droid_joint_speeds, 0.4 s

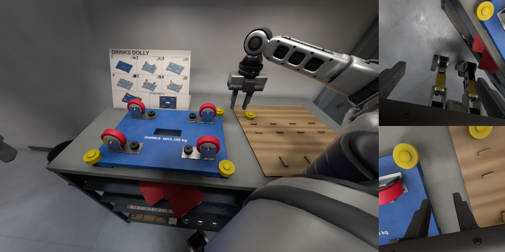R joints 89 88 -76 108 95 -102 60, 348 -437 994, 0 1 -100, -64 -77 0, 35. L joints 119 48 -89 112 117 -103 68, 358 179 1106, 0 0 -100, 0 -100 0, 110. Torso joints 382. Base. Head -34 42. Camera 109 -47 1262, 62 -42 -67, -56 -83 0

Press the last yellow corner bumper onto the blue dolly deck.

[-0.17, 0.07, -0.02, -0.72, -0.16, 0.17, -0.81, 0.68, 0.00, 0.00, 0.00, 0.00, 0.00, 0.00, 0.00, 0.00, 0.000, 0.000, 0.000, 0.000, 0.00, 0.00]
